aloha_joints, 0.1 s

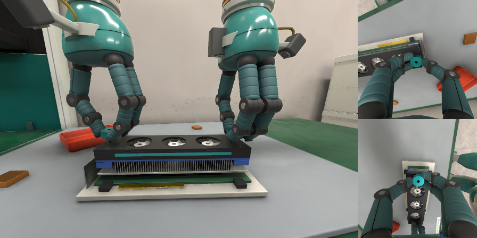R joints 120 61 -76 128 -78 86 87, 376 -93 90, 1 0 -100, -99 -11 -1, 16, tips 0 -17 145, 12 16 146, -12 16 146. L joints 116 62 -71 129 -79 89 170, 373 97 92, 0 0 -100, 23 97 0, 15, tips 0 16 145, 12 -16 147, -12 -16 146. Torso joints 385. Base. Camera 189 -2 143, 98 -2 -20, -2 -100 0
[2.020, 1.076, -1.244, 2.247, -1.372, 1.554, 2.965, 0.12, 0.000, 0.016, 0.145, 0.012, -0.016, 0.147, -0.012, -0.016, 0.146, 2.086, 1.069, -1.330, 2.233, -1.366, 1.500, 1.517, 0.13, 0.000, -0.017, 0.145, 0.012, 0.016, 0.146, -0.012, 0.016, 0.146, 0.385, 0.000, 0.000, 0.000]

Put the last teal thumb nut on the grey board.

[2.029, 1.079, -1.238, 2.248, -1.364, 1.559, 2.966, 0.00, 0.000, 0.009, 0.142, 0.012, -0.009, 0.144, -0.012, -0.010, 0.145, 2.077, 1.071, -1.304, 2.235, -1.364, 1.515, 1.040, 0.01, 0.000, -0.011, 0.143, 0.012, 0.010, 0.144, -0.012, 0.010, 0.144, 0.383, 0.000, 0.000, 0.000]
